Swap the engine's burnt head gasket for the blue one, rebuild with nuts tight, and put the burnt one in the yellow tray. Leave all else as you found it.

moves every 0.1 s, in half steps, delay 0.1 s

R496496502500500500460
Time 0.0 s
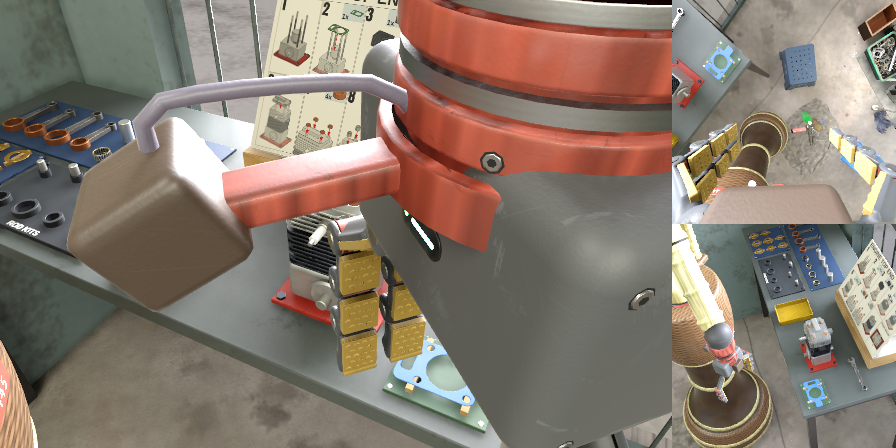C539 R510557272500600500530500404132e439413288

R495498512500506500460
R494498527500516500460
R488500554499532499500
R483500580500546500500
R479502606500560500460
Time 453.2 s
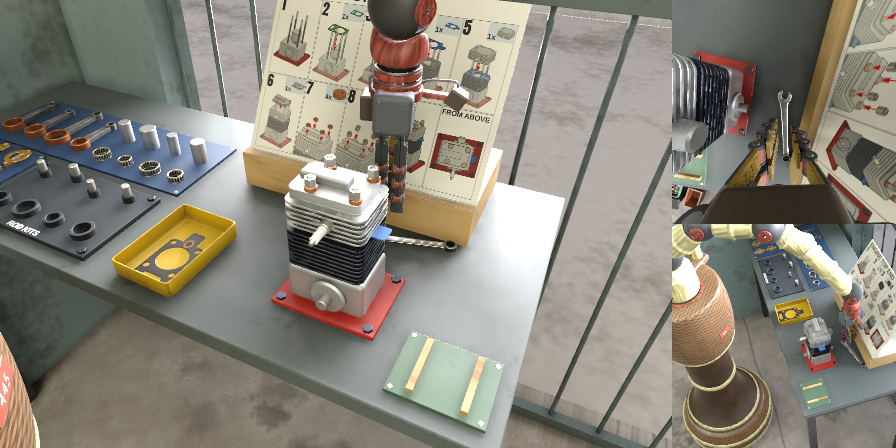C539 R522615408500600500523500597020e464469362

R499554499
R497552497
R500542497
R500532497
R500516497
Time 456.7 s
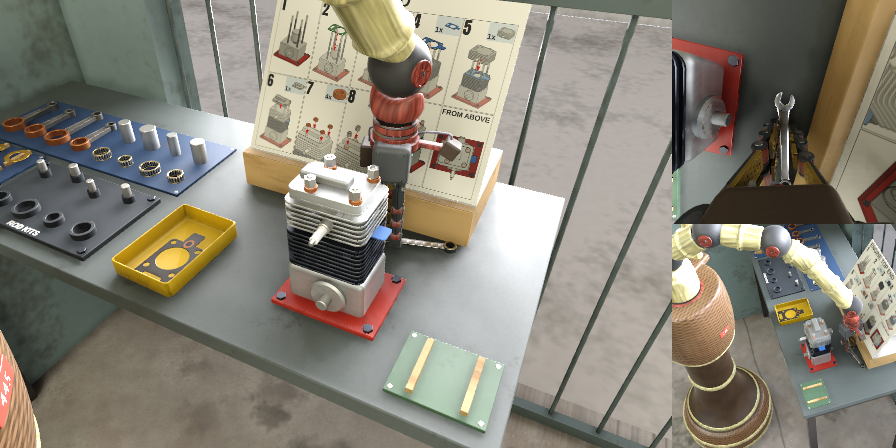C539 R522633407500600500523500597014e467483364

R488496478500500500510
R492496485500500500508
hold
hold
hold
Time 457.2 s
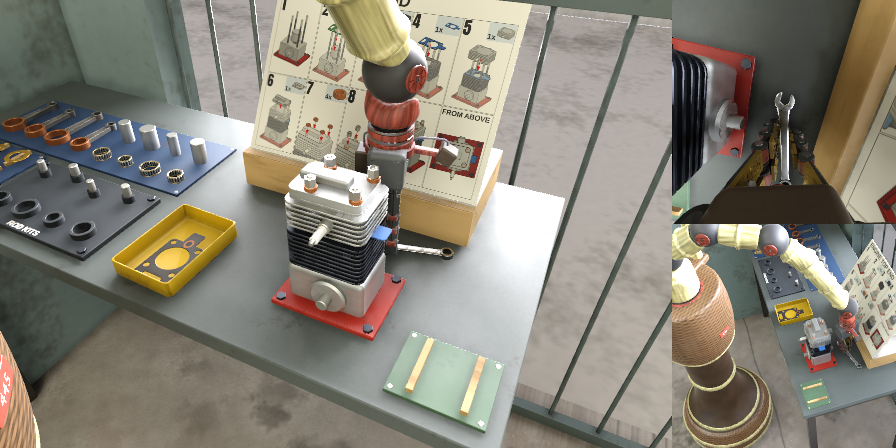C539 R520633404500600500523500597015e467481363

R497498497
R500498497
R511498494
R525498490
R535498489
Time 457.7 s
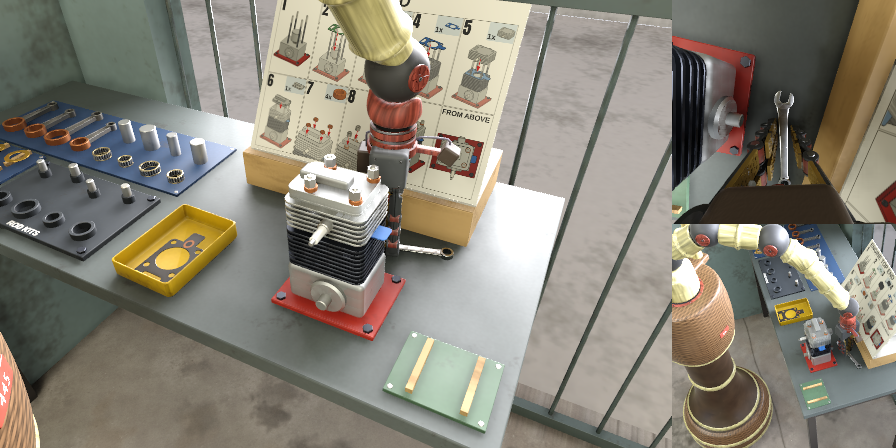C539 R522632404500600500523500597022e467482363

R534498490
R520498494
hold
hold
hold
hold
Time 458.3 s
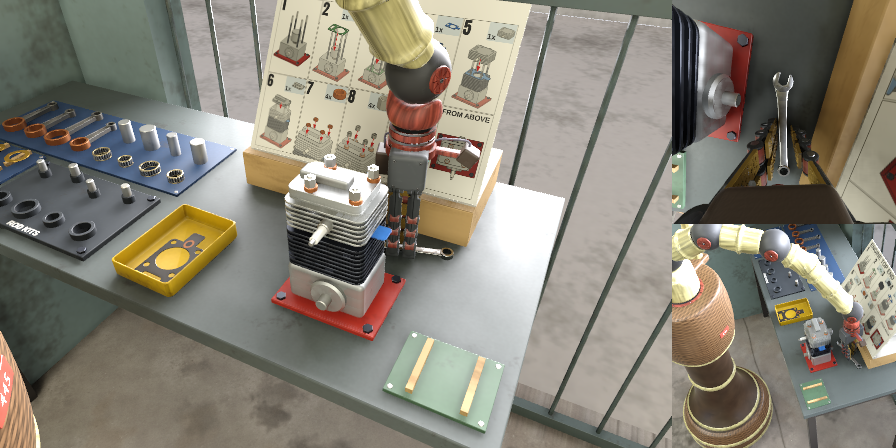C539 R527632403500600500523500597022e470484361

R498498496500500500490
R498498496500500500490
R498498496500500500490
R497498497
R497498497500500500482
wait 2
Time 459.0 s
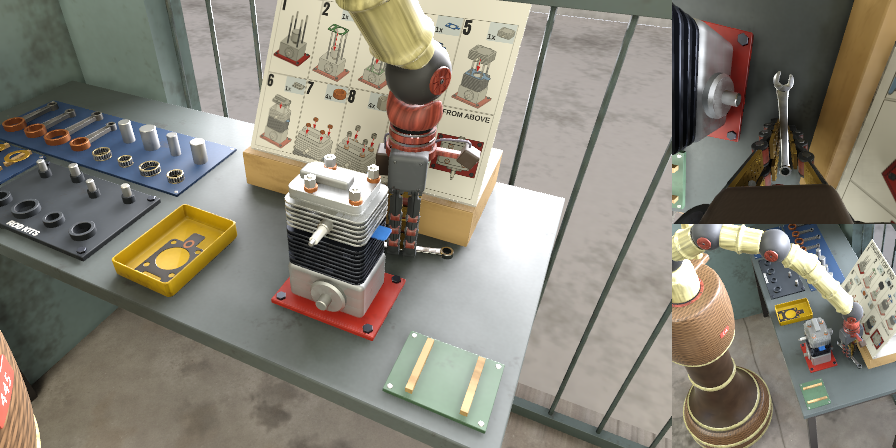C539 R527633402500600500523500597013e470484361

hold
hold
hold
hold
hold
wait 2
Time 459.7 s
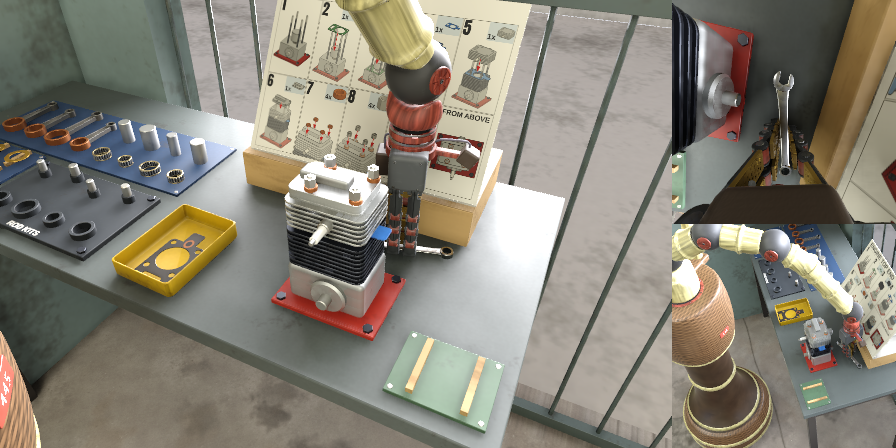C539 R527633402500600500523500597013e470484361

hold
hold
hold
hold
R499482499
R499468499
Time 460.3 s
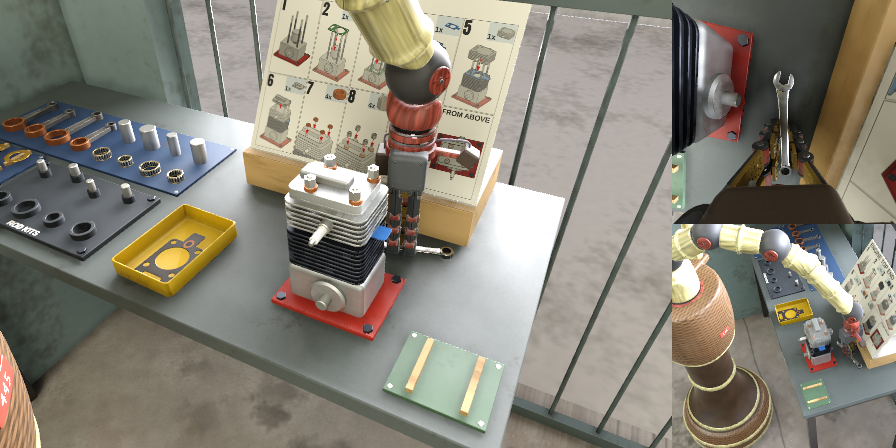C539 R527633402500600500523500597012e470484361

R500456500
R497458497
R498472496
R500484497
R500496497500500500500
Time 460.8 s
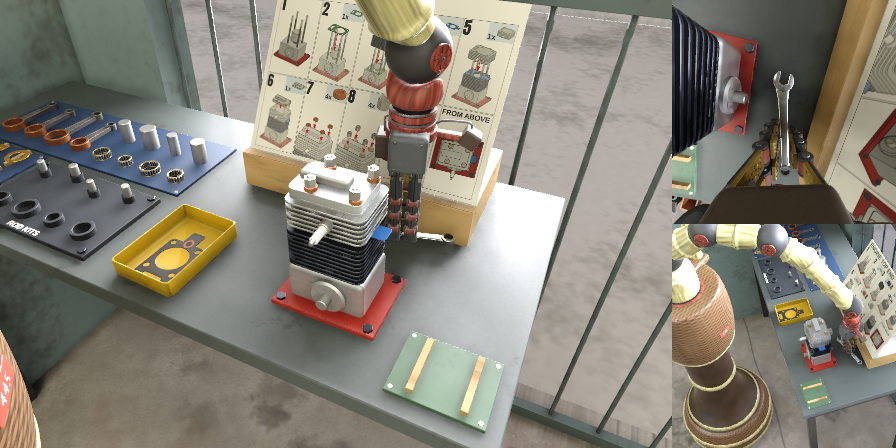C539 R527625402500600500523500597012e469478360

hold
hold
hold
R497478497
R497456497
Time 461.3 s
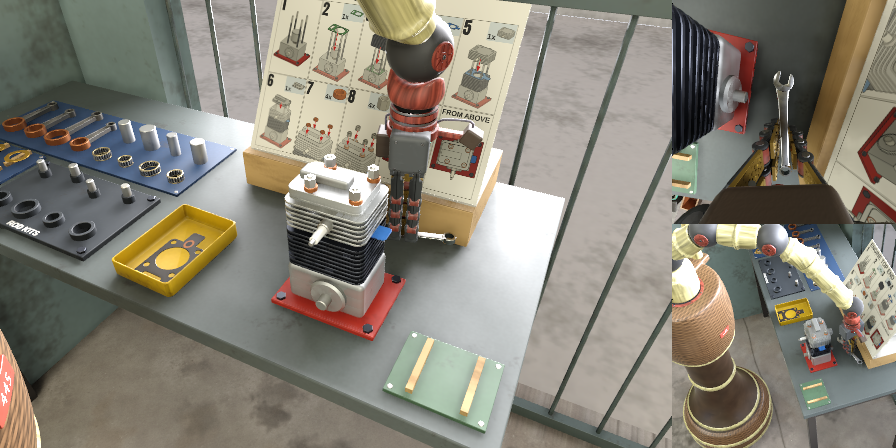C539 R527625402500600500523500597012e469478360

R499424499
R497402497
R499380499
R500368497
R501362499
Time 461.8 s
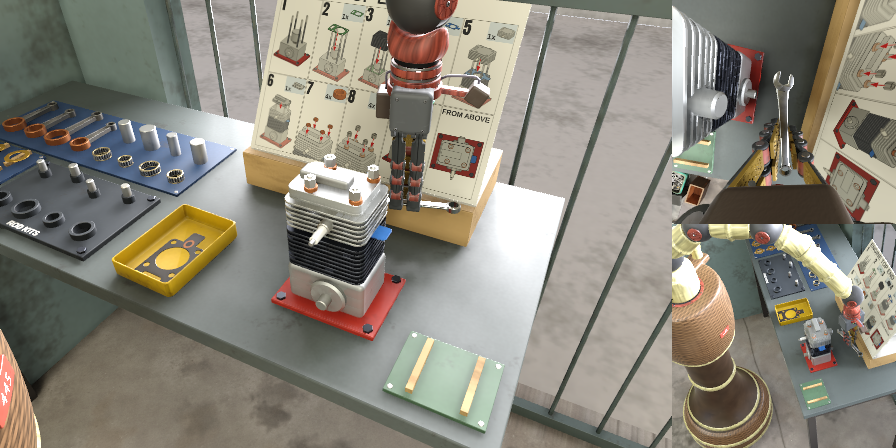C539 R527607402501600500523500597012e465464357

R499366499
R493380496499502501500
R483398492499504501500
R460428485499508501500
R432458476499514501500
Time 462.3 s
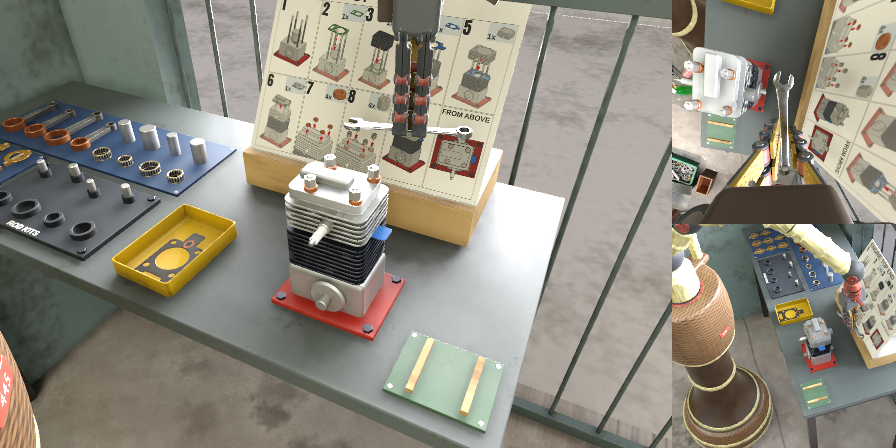C539 R526577402501600500524500597012e457444352

R404482466499520501500
R385490459501524501500
R375494456501526501500
R374496454500528503500
R384496458499526501500
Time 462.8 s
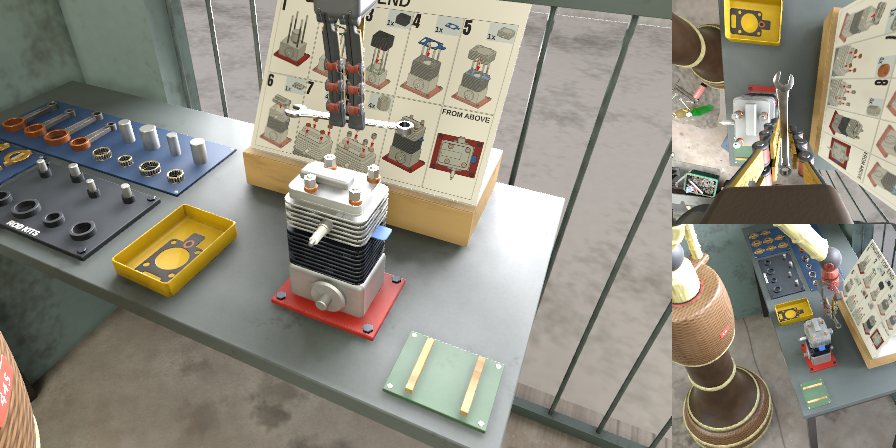C539 R503572394501600501540499592012e443429346

R398498463499522501500
R422500472500518503500
R447504481500512503500
R473512488
R488516495499502501500
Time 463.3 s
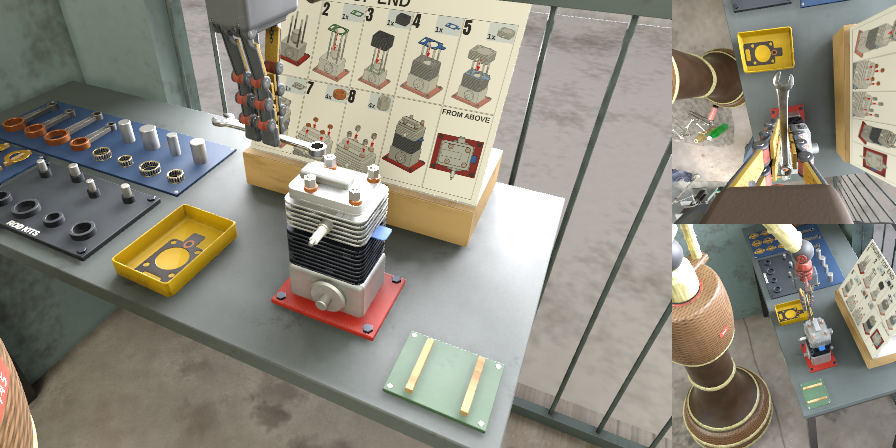C539 R480572387501600500556499583012e431421342

R497510497
hold
hold
hold
hold
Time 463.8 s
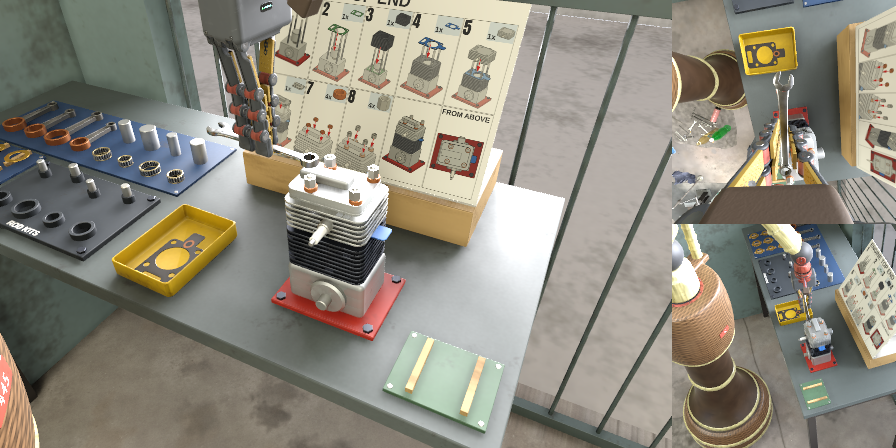C539 R479575386500600500557500583012e431422343

hold
hold
hold
R499502499
R499506499
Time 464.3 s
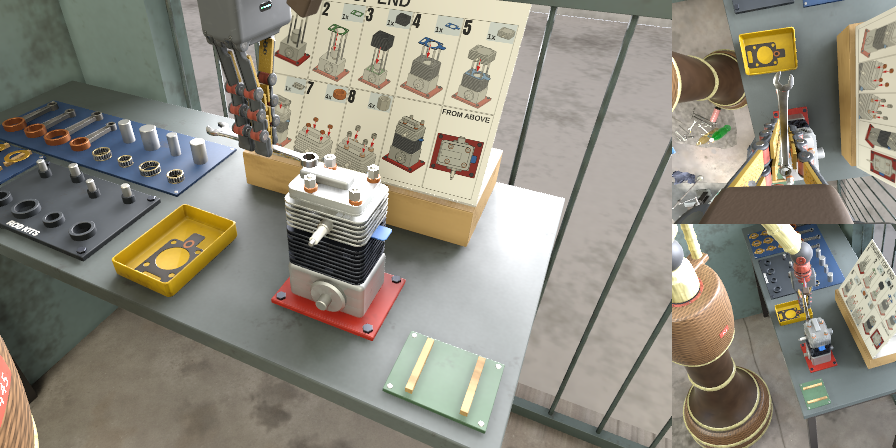C539 R479575386500600500556500583012e431422343

R497510497
R499510499
R497510497
R498508496
R498506496
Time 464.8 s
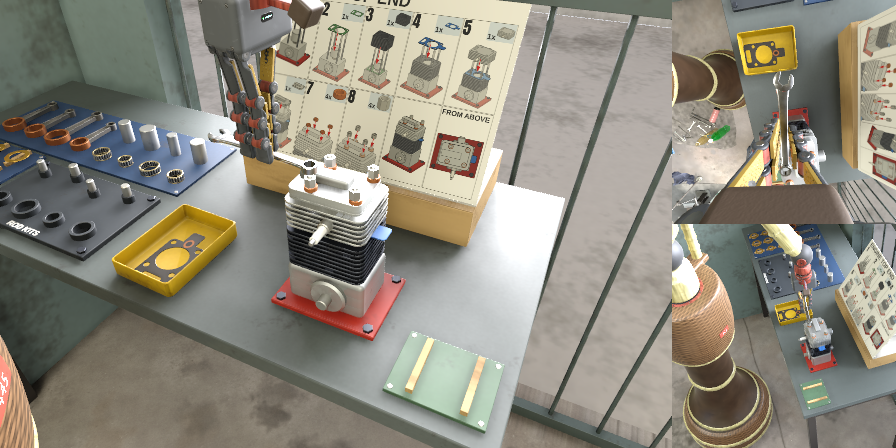C539 R479578387500600500556500583012e433424344

R498504496
R499502499
R499500499
R499500499
R498500496
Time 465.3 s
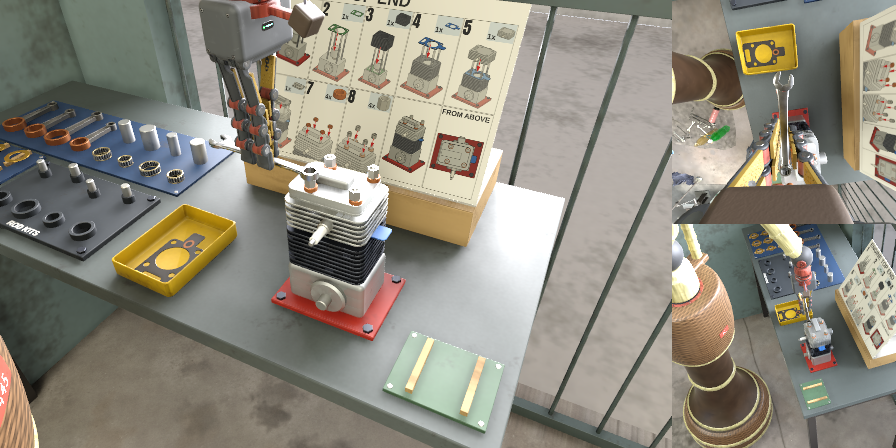C539 R479580387500600500556500583012e433425345

hold
hold
R498500496501500501500
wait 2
R496500496
hold
R495500493
R494500492
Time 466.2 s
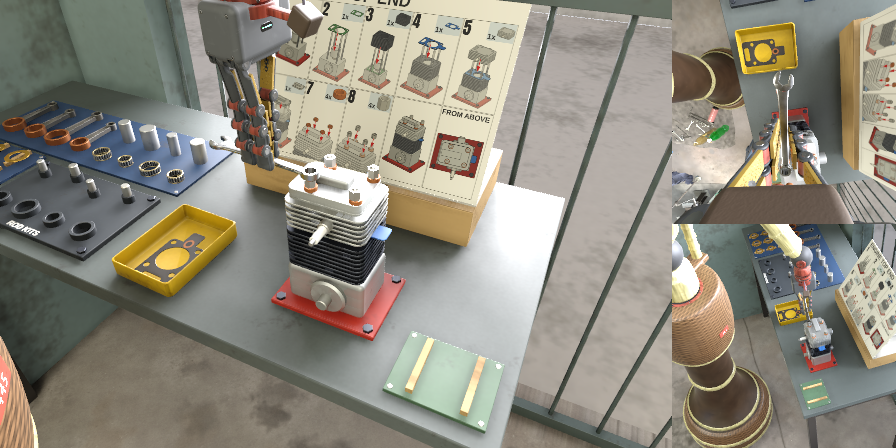C539 R479580386501600500556500583012e433425345

R495500493
R497500497
hold
hold
hold
